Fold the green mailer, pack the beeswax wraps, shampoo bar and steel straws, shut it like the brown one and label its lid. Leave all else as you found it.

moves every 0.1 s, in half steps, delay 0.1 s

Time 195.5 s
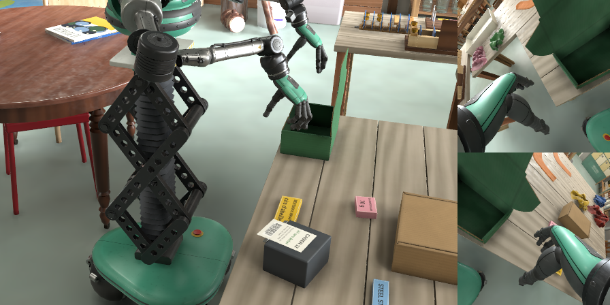C528 R544681642480598505595521478096t515489623i521605624m504594626r487582623l475570608e460622596 L568681750480598505405479522096t515512623i521398625m504394626r487393622l472396603e508637825

Rm500508499r500516498l499520495
hold
Rm500502500l501503498
hold
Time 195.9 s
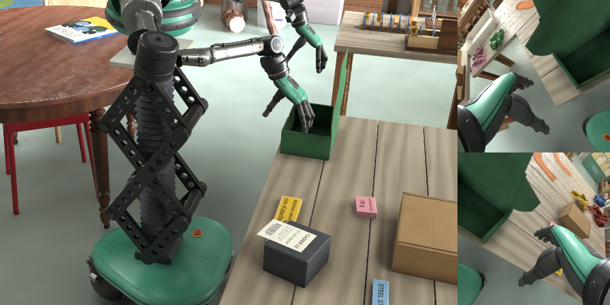C528 R544681642480598505595521478096t515488623i521606624m504606625r487606621l472602604e460622596 L568681750480598505405479522096t515512623i521398625m504394626r487393622l472396603e508637825

R500502494l500502499
R498518459498500495500
R496536419497502490500t500504501i500495501m500497500r500497500l500498501
R495546400497502490500m500495500r500495500l500497502
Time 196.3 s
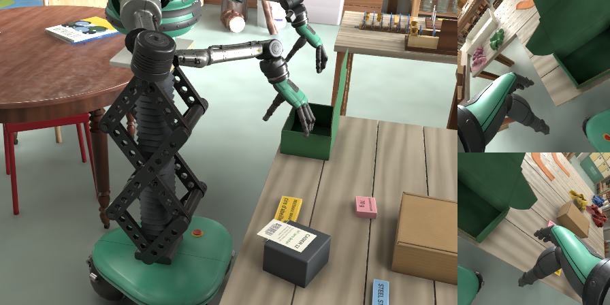C528 R544684637482598504596518478096t515488623i521606624m504607625r487606621l472604602e458622595 L569681750480598505405479522096t515512623i521398625m504394626r487393622l472396603e508637825

R496546398498502489500i500497501
R496546398496502488500m500497500
R496546398496504488500t500504500i500496500m500498500r500497500
R497544399496504488500t500506500i500495500m500495500r500494500l500496502
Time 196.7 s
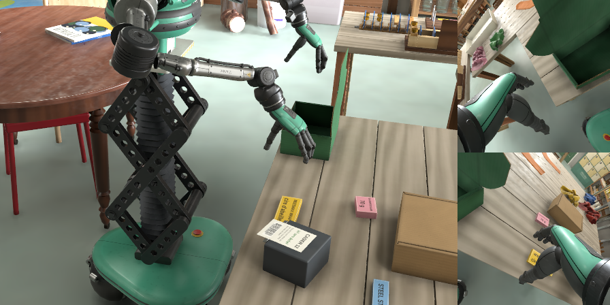C528 R544694615490599502597510476094t515492624i521601625m504601625r487601621l472602604e448619593 L568681750480598505405479522096t515512623i521398625m504394626r487393622l472396603e508637825

R497544399496502488500t500506500i500496500m500495500r500494500
R495546400497502490500t500504500i500496500m500495500r500495500
R495544406497502490500i500499500m499500500l500497501
R496526441t500508501i500496500m500498500l500497501
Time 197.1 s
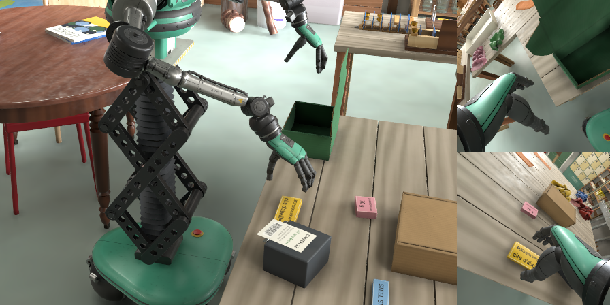C528 R544704594497600501597503474081t515499624i521595626m504596625r487594621l472598606e444619593 L568681750480598505405480522096t515512623i521398625m504394626r487393622l472396603e508637825

R500508478t500501500i500499500m500498500l500502499
Rt500504500i500498500m500499500l500499501
Rt500497500i500501500m500499500l501497501
Rm500499500l500498501
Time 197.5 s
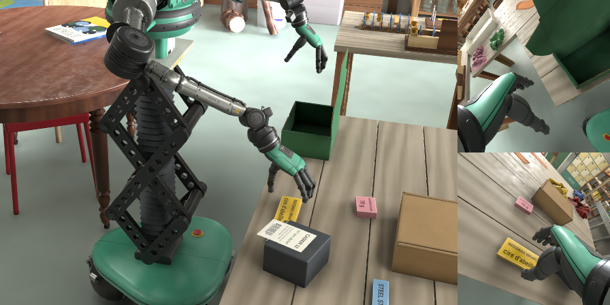C528 R544706589499600500597501474075t515504625i521593625m504594625r487594621l472596606e444620593 L568681750480598505405479522096t515512623i521398625m504394626r487393622l472396603e508637825

Rt500497500
R501508503r500501500l500501500
R502524507
R503536510e516512504
R504540508
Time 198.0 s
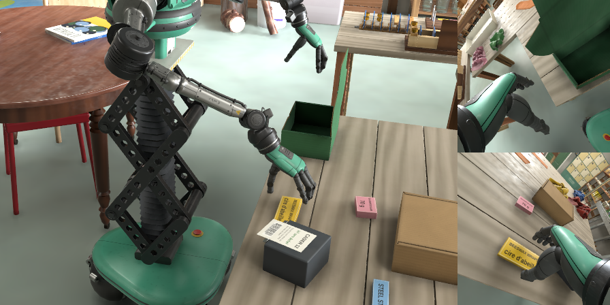C528 R544708590499600500597501474079t515500625i521594626m504594625r487594621l472595607e445621593 L568681750480598505405480522096t515512623i521398625m504394626r487393622l472396603e508637825

R504534506
R499532504
R500526500
R498524499
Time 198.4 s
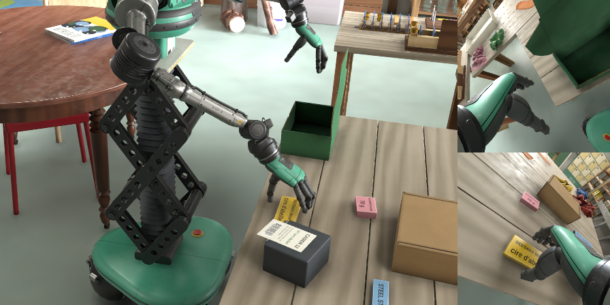C528 R545716591499600500597501474079t515500625i521594626m504594625r487595621l472595607e448624594 L569681750480598505405479522096t515512623i521398625m504394626r487393622l472396603e508637825

R498518499
R500510500
hold
R500498500
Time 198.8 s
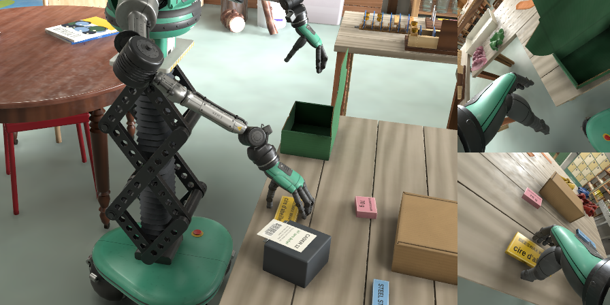C528 R544720591499600500597501474079t515500625i521594626m504594625r487595621l472595607e449626595 L568681750480598505405479522096t515512623i521398625m504394626r487393622l472396603e508637825

Rt500504500i500496500m500495500r500494500l500496502
hold
Rt500504500i500496500m500495500r500494500l500496501
Rt500504500i500496500m500495500r500494500l500495501
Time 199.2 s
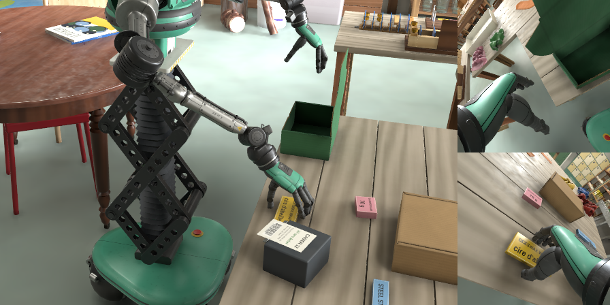C528 R544720591499600500597501474072t515503625i521591626m504590625r487590621l472592608e449626595 L568681750480598505405479522096t515512623i521398625m504394626r487393622l472396603e508637825

Ri500496500m500495500r500495500l500493501
Rt500504500i500496500m500495500r500495500l500494500
Rt500504500i500495500m500495500r500495500l500495500
Rt500504500i500495500m500495500r500495500l500496500
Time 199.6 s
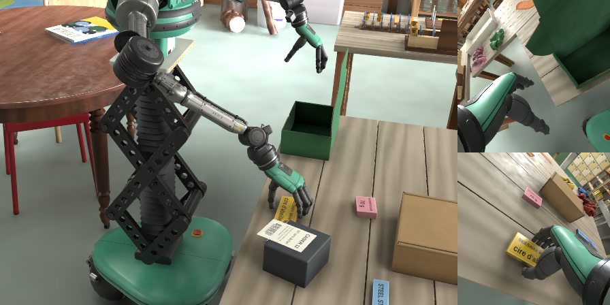C528 R544720591499600500597501474063t515507625i521586625m504584625r487584621l472584609e449626595 L568681750480598505405479522096t515512623i521398625m504394626r487393622l472396603e508637825

Rt500504500i500495500m500495500r500495500l500495500
Rt500504500i500495500m500495500r500495500l500495500
Rt500499500i500495500m500495500r500495500l500496500
Ri500495500m500500499r500501500l500495500
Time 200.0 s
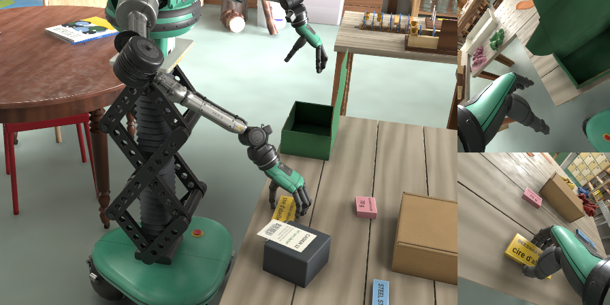C528 R544720591499600500596501474053t515511625i521579626m504578626r487578621l472578609e449626595 L568681750480598505405479522096t515512623i521398625m504394626r487393622l472396603e508637825

Ri500495500m500501500r500502500l500495500
Rt500502500i500499500m500499500r501500500l500498500
Rt500508500i500498500m500497500r500499500
Rt501513499i500495499m500495499
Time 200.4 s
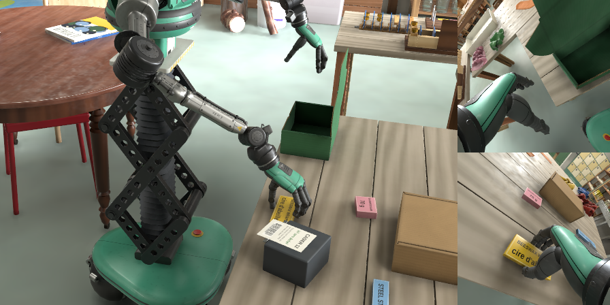C528 R544720591499600500596501474053t515509625i521576626m504577625r488577621l472573609e449626595 L568681750480598505405479522096t515512623i521398625m504394626r487393622l472396603e508637825

Rt501514499i500493499r500499500
hold
R500496500t501514499i500491499m500493499l500498500
R500488500r500499500
R503468510m500494499
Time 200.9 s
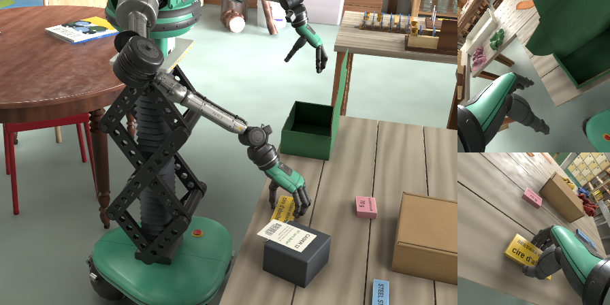C528 R544720591499600500597501474050t515511625i521576626m504576625r488577621l472572609e449626595 L568681750480598505405479522096t515512623i521398625m504394626r487393622l472396603e508637825

R507442526
R515434552500502500500
R521446581
R527460598
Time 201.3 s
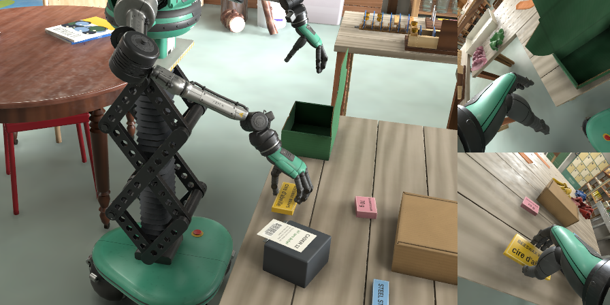C528 R546710596500600500596500473050t516511625i521575626m504575626r488576621l472571609e447622594 L568681750480598505405479522096t515512623i521398625m504394626r487393622l472396603e508637825

R528466602503500499500
R527470604e531514507
R527474604504500500500
R527478604504500500500
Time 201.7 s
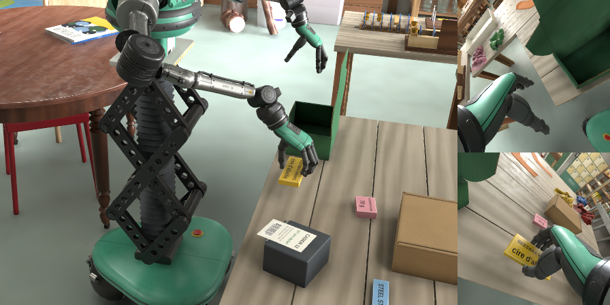C528 R551702617500600501596500473050t516511625i521575626m504575626r488576621l472571609e452625595 L569681750480598505405479522096t515512623i521398625m504394626r487393622l472396603e508637825

R526482606504498500500
R528484607505498498500
R528488607505500498500t499514499r500499500e557532530
R528490607504500500500e561532536
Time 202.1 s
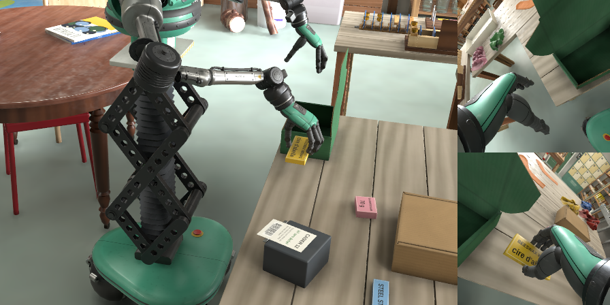C528 R557698640501600504596500473050t516511625i521575626m504575626r488576621l472571609e461631599 L568681750480598505405479522096t515512623i521398625m504394626r487393622l472396603e508637825

R528492607e565534544
R528492609e566534551
R528494609e568530558
R528494609498500499500e569528566
